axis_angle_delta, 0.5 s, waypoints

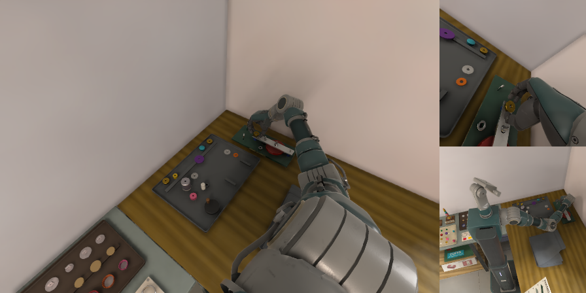R 436 -638 58, 0 -1 -100, 100 -1 0, 29, tips 15 26 124, 23 70 125, 6 70 125, -10 40 65, -21 39 59. Base. Head -46 48. Camera 106 -63 683, 47 -48 -75, -72 -70 0

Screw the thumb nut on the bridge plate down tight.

position: 0.1 -0.1 -0.1; rotation: 0.00 -0.02 1.00 27.6; gripper: 2.3; thumb: 0.0 -0.1 0.0; index: 0.0 -0.6 0.0; middle: 0.0 -0.6 0.0; ring: -0.1 0.0 0.0; little: 0.0 0.0 0.1
base: 0.0 0.0 0.0
